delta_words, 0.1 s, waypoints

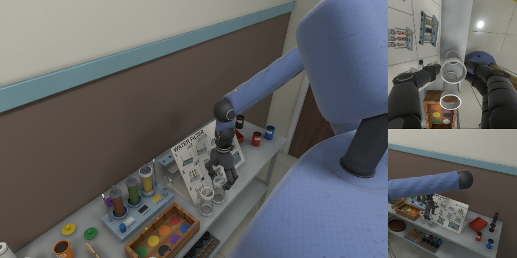R 129 841 780, 0 100 -1, 77 0 -64, 49, tips 0 -36 176, 15 35 178, -15 37 178. Base. Camera 1822, 1 58 81, 100 -2 0

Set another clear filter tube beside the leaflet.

R up 5 tipaway 0 open 5t500497500i500503500m500503500 B500500500
